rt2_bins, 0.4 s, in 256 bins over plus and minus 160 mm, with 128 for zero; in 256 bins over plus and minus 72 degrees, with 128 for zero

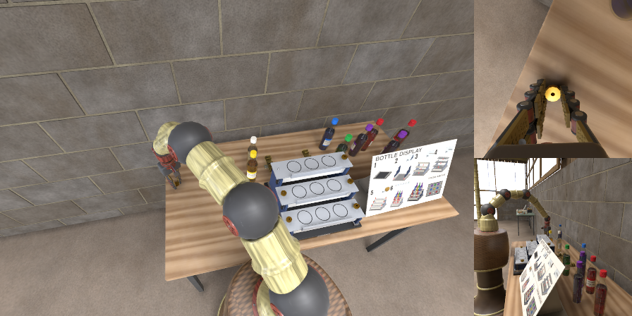R 732 125 763, 0 0 -100, 20 -98 0, 22. Base. Camera 48 155 1713, 55 -32 -77, -50 -87 0

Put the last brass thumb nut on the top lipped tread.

0 114 109 152 128 128 136 232 128 128 128
